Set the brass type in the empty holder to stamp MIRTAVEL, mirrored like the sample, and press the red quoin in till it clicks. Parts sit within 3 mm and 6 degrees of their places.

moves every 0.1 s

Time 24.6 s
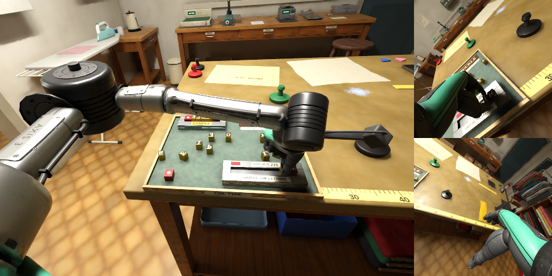C539 R633512264500600500543501590096t515488623i521606624m504606625r487607622l472604602e619522183 L541585333499600503476502403007t516470624i515439625m507455562r490457556l478458551e450530325 E526531

L502503499502500500500t500484495
hold
hold
Lt501486496i502513496
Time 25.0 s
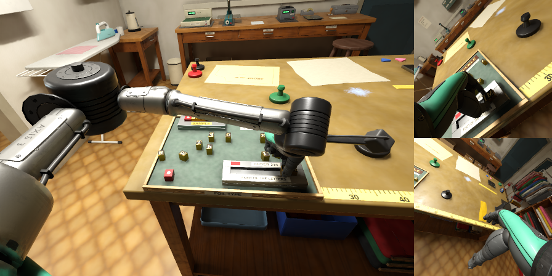C539 R633512264500600500543500590096t515488623i521606624m504606625r487607622l472604602e619522183 L541586333499600503476503403007t515469624i515439625m507455562r490457556l478458551e451531325 E526531

Lt501494498i501506498
L500500500t500501500i500500499
Lt500501500i500499500
Lt500501500i500499500
Lt500502500i500498500
Lt500503500i500497500
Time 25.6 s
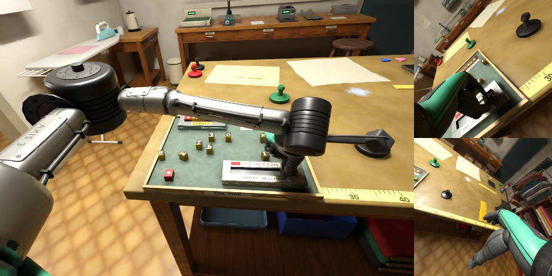C539 R633512264500600500543501590096t515488623i521606624m504606625r487607622l472604602e619522183 L541586333499600503476503403011t515472624i515437625m507455562r490457556l478458551e451531325 E526531

hold
Li500497500m500501504r500502503l500501503
L500497500m500501506r500501503e500495500
L500493500m499500506r500502506l501502506
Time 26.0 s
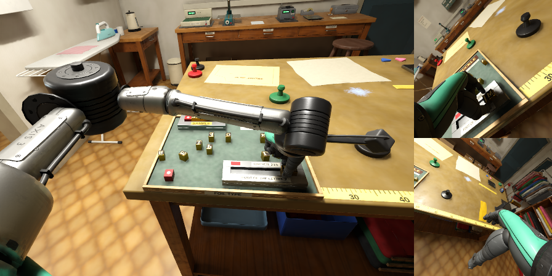C539 R633512264500600500543501590096t515488623i521606624m504606625r487607622l472604602e619522183 L541585333499600503476503403015t515474624i515433625m507456566r490458559l478459553e451530325 E526531

L498488500500502500500m499500506r500501504l500501503
L494486501500505500500i500499500m500500505r500500504
L486489504500513500500m500501504r500500502l500500502
L477494506500523500500m500500502r500500502
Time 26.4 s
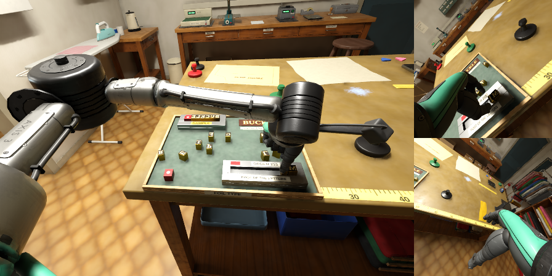C539 R633511264499600500543501590096t515488623i521606624m504606625r487607622l472604602e619522183 L538580333499600503467503406015t515474624i515431625m506457573r490459564l478460556e445528325 E526531

L467498509499532499500m500500502r500500502
L459500511499539500500r500500502l501500502e428504481
L457500512499541500500r500501501e433504475
L460499511499540500500r500501501e446505474
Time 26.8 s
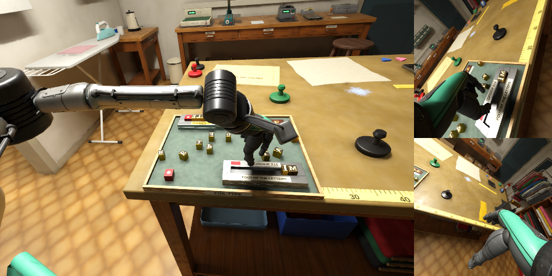C539 R633511264500600500543501590096t515488623i521606624m504606625r487607622l472604602e619522183 L525580337500600503428502430015t515474624i515431625m507457574r490459566l479461559e418529318 E526531

L463499511499538500500e458505476
L463499512499537499500e471504480
L462500512499537500500
L460500512499539500500
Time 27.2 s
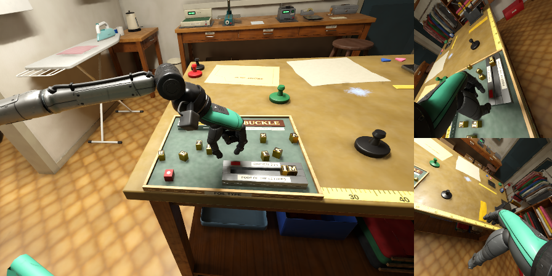C539 R633512264500600500543500590096t515488623i521606624m504606625r487607622l472604602e619522183 L508580342501600502402501479015t515474624i515431625m507457574r490460566l479461559e403532309 E526531

L459500512499542500500
L458499513499544500500
L457499513499545501500
L456500513499545501500e514499511
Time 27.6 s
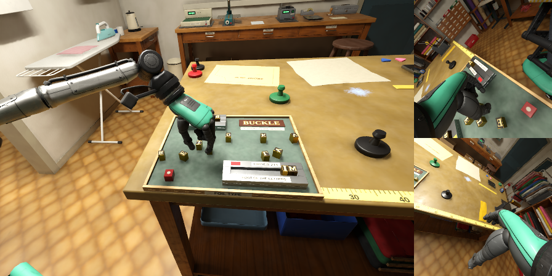C539 R633512264500600500543500590096t515488623i521606624m504606625r487607622l472604602e619522183 L490580348502600501408501540015t515474624i515431625m507457574r490460566l479461559e404534309 E526531

L455501513500545502500
L456500512500544502500
L459501511499543502500
L466504510499535502500
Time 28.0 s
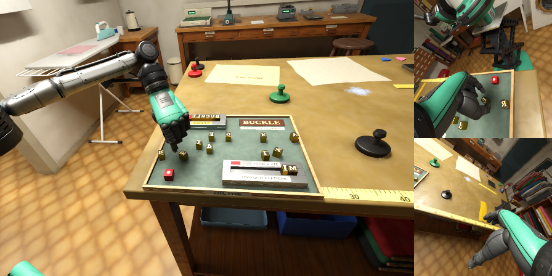C539 R633511264500600500543500590096t515488623i521606624m504606625r487607622l472604602e619522183 L471580353502600501451500587015t515474624i515431625m507457574r490460566l479461559e410533313 E526531

L475506507500526502500
L485507504500516502500
L493506502500507502500
L498504500
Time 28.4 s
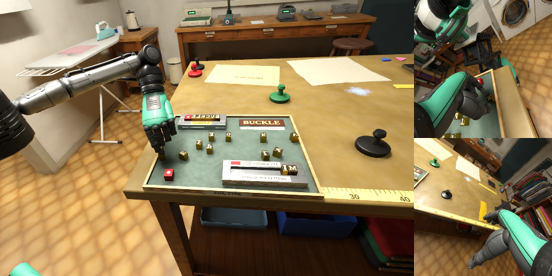C539 R633511264500600500543500590096t515488623i521606624m504606625r487607622l472604602e619522183 L462583356501600500483500598015t515474624i515431625m507457574r490460566l479461559e412534315 E526531

hold
hold
hold
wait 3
L501503499500501500500
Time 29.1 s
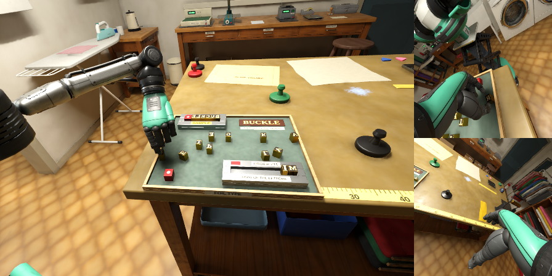C539 R633511264500600500543501590096t515488623i521606624m504606625r487607622l472604602e619522183 L462583355500600500483500598015t515474624i515431625m507457574r490460566l479461559e412534315 E526531

L501506497500502500500
L500509497e500499500
L500510499
L500508500
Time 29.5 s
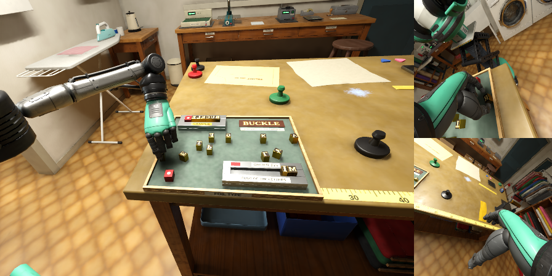C539 R633512264500600500543500590096t515488623i521606624m504606625r487607622l472604602e619522183 L462588355500600500484500599015t515474624i515431625m507457574r490460566l479461559e412535315 E526531

L500506500
hold
hold
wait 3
Lt500496500i500503500
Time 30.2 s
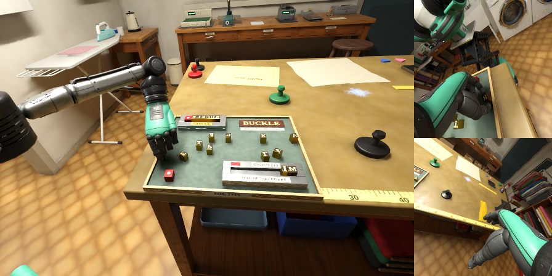C539 R633512264500600500543500590096t515488623i521606624m504606625r487607622l472604602e619522183 L462589355500600500484500599015t515474624i515431625m507457574r490460566l479461559e412535315 E526531

hold
Li500503500
Lt500497500i500504500
Lt500497500
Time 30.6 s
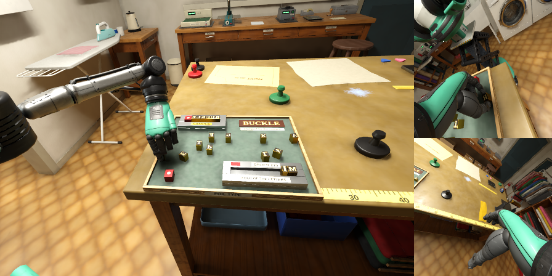C539 R633512264500600500543501590096t515488623i521606624m504606625r487607622l472604602e619522183 L462589355500600500484500599010t515471624i516434625m507457574r490460566l479461559e412535315 E526531

Li500504500
Lt500499500i500502500
Lt500493498i501508498m500500498r500500498l500500499
Lt501486495i502514495m500500497r500500497l500500497
Lt501484495i502515495m500500497r500500497
